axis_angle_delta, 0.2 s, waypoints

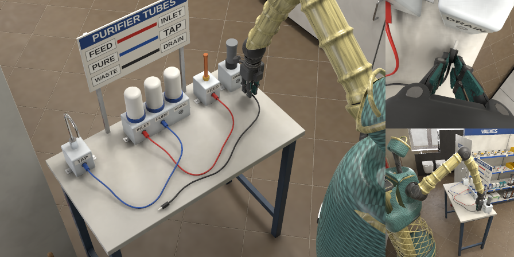R 590 -605 61, 4 -2 -100, -56 -83 0, 15. Camera 187 924 1707, 25 -59 -77, -93 -36 -3

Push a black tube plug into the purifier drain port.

position: 2.1 -1.4 0.3; rotation: -0.40 -0.19 -0.90 0.3; gripper: 0.0
